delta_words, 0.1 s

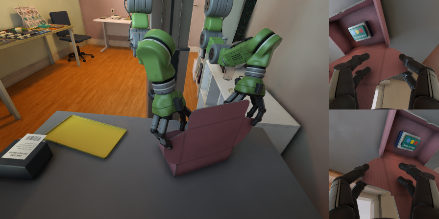R 56 349 365, 28 95 -14, 76 -13 64, 66, tips 18 -41 146, 18 41 146, -18 41 146, -18 -41 146. L 292 346 461, -10 95 -30, 99 13 7, 66, tips 19 41 147, 18 -41 147, -18 -41 147, -18 41 147. Base. Camera 541, 3 57 82, 100 -6 0

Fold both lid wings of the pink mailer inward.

R right 4 up 3 away 9 tipaway 5 cw 16 tipright 3t500500500i500500500m500500500r500500500 L left 10 up 3 away 3 tipaway 2 ccw 16 tipleft 6 open 1t500500500i500500500r500500500 B500500500
